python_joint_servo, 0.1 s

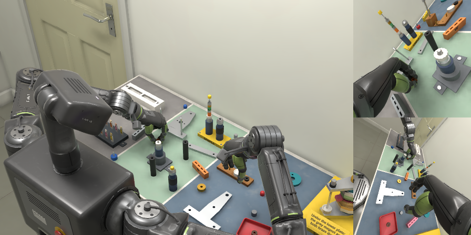R joints 79 74 -55 120 109 -77 -14, 377 -232 1003, 0 0 -100, 46 89 0, 46, tips 15 17 124, 24 77 125, 7 77 126, -10 40 66, -21 39 60. L joints 89 55 -105 112 55 -44 46, 500 170 819, 4 -2 -100, -88 46 -5, 3, tips 15 -37 124, 24 -55 126, 6 -57 125, -10 -41 58, -21 -40 53. Torso joints 335. Base. Camera -405 -712 1926, 59 51 -62, 63 -77 -3
right.servo_j([1.381, 1.283, -0.962, 2.103, 1.904, -1.335, -0.243])
right.gripper.move(0.046)
right.move_thumb(0.015, 0.017, 0.124)
right.move_index(0.024, 0.077, 0.125)
right.move_middle(0.007, 0.077, 0.126)
right.move_ring(-0.010, 0.040, 0.066)
right.move_little(-0.021, 0.039, 0.060)
left.servo_j([1.552, 0.953, -1.829, 1.957, 0.960, -0.766, 0.798])
left.gripper.move(0.003)
left.move_thumb(0.015, -0.037, 0.124)
left.move_index(0.024, -0.055, 0.126)
left.move_middle(0.006, -0.057, 0.125)
left.move_ring(-0.010, -0.041, 0.058)
left.move_little(-0.021, -0.040, 0.053)
torso.move(0.335)
base.move(0.000, 0.000, 0.000)

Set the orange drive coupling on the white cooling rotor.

right.move_middle(0.007, 0.077, 0.125)
left.servo_j([1.564, 0.956, -1.824, 1.962, 0.976, -0.775, 0.790])
left.gripper.move(0.000)
left.move_thumb(0.016, -0.048, 0.121)
left.move_index(0.022, -0.048, 0.124)
left.move_middle(0.006, -0.053, 0.123)
left.move_ring(-0.010, -0.042, 0.056)
left.move_little(-0.021, -0.041, 0.052)
